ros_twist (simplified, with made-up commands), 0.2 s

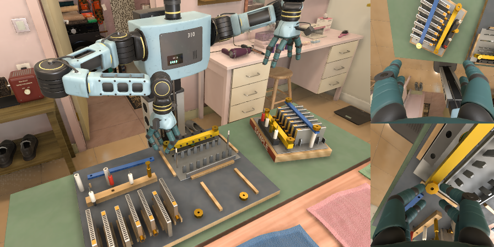R 355 -231 72, 5 -7 -100, 83 55 0, 26, tips 18 -20 131, 19 21 131, -19 21 131, -19 -21 131. L 407 246 292, 0 0 -100, 0 -100 0, 112, tips 19 66 131, 19 -66 131, -19 -66 131, -19 66 131. Base. Camera 964 -510 607, -71 43 -56, 53 85 -3

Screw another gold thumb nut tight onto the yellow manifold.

right_twist: {linear: {x: 0.000, y: 0.002, z: -0.001}, angular: {x: -0.01, y: -0.01, z: 0.20}}
right_gripper: {position: 0.017}
right_thumb: {thumb_x: 0.000, thumb_y: -0.016, thumb_z: 0.001}
right_index: {index_x: 0.000, index_y: -0.011, index_z: 0.000}
right_middle: {middle_x: 0.000, middle_y: -0.009, middle_z: 0.000}
right_ring: {ring_x: 0.000, ring_y: 0.000, ring_z: 0.000}
left_twist: {linear: {x: 0.000, y: 0.000, z: 0.000}, angular: {x: 0.00, y: 0.00, z: 0.00}}
left_gripper: {position: 0.112}
left_thumb: {thumb_x: 0.000, thumb_y: 0.000, thumb_z: 0.000}
left_index: {index_x: 0.000, index_y: 0.000, index_z: 0.000}
left_middle: {middle_x: 0.000, middle_y: 0.000, middle_z: 0.000}
left_ring: {ring_x: 0.000, ring_y: 0.000, ring_z: 0.000}
cmd_vel: {linear: {x: 0.000, y: 0.000}, angular: {z: 0.00}}
